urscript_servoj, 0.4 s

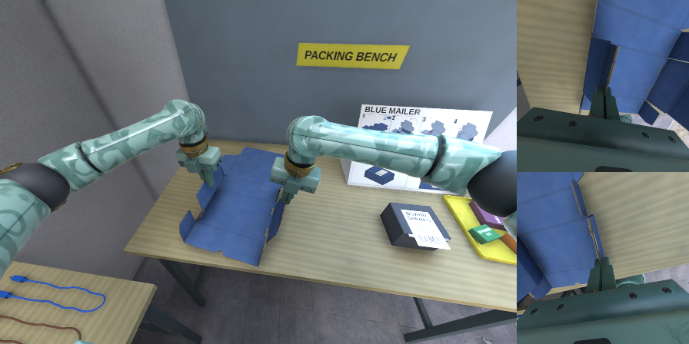R joints 92 16 -93 89 116 -96 109, 480 -9 996, 2 11 -99, -12 -99 -11, 2. L joints 74 43 -66 93 118 -117 79, 508 227 994, 0 -10 -99, -12 -99 10, 2. Torso joints 364. Base. Head 9 43. Camera 139 14 1407, 72 12 -68, 16 -99 0
servoj([1.6117, 0.2746, -1.6211, 1.5480, 2.0309, -1.6687, 1.9001]) # right
rq_move(251) # right
servoj([1.2920, 0.7462, -1.1603, 1.6300, 2.0552, -2.0365, 1.3797]) # left
rq_move(251) # left
set_torso([0.364])
set_base([0.000, 0.000, 0.0000])
set_head([0.1636, 0.7478])

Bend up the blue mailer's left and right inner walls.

servoj([1.5338, 0.4783, -1.5582, 1.7012, 1.9578, -1.5569, 1.7915]) # right
rq_move(255) # right
servoj([1.1939, 0.8341, -1.0287, 1.5531, 2.0933, -1.9741, 1.1536]) # left
rq_move(255) # left
set_base([0.000, 0.000, -0.0001])
